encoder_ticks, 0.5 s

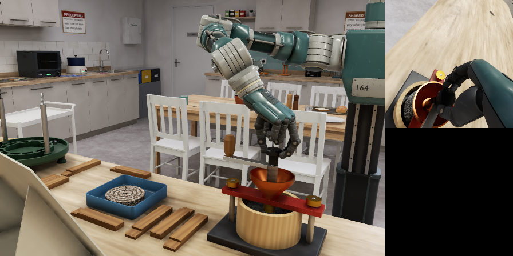R joints 109 56 -117 94 133 -59 -60, 512 -179 1131, -6 -1 -100, 12 99 -2, 30, tips 16 24 124, 24 68 125, 6 69 124, -9 41 57, -21 41 52. Torso joints 835. Base. Camera 1236 -15 1357, -86 -44 -24, -46 89 1
3286,2688,714,3121,3558,1372,1365,30,16,24,124,24,68,125,6,69,124,-9,41,57,-21,41,52,835,0,0,2048

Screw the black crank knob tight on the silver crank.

3472,2724,504,3335,3145,1648,2179,15,18,54,113,23,56,123,6,57,121,-10,43,56,-21,42,51,835,0,0,2048
